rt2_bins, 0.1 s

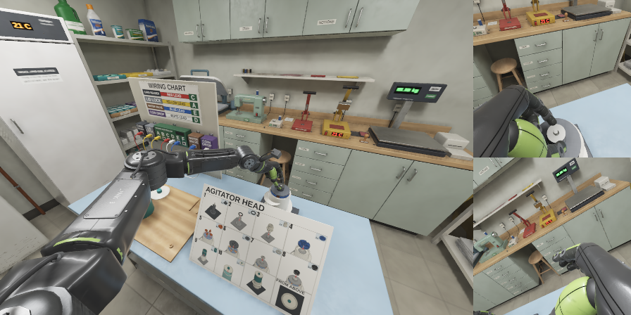R 442 -366 470, 40 83 -38, 90 -44 -4, 96, tips 15 -12 123, 21 106 124, 4 106 125, -13 107 122, -28 104 102. L 632 73 210, -2 -54 -84, -100 7 -1, 13, tips 15 -27 124, 15 -65 125, 7 -44 67, -10 -42 60, -21 -40 54. Base. Camera 105 35 650, 77 35 -53, 41 -91 0

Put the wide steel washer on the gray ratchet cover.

0 128 128 128 128 128 128 0 128 128 128 128 128 128 128 128 128 128 128 128 128 128 128 128 128 127 128 128 128 255 128 128 128 128 128 128 128 128 128 128 128 128 128 128 128 128 128 128
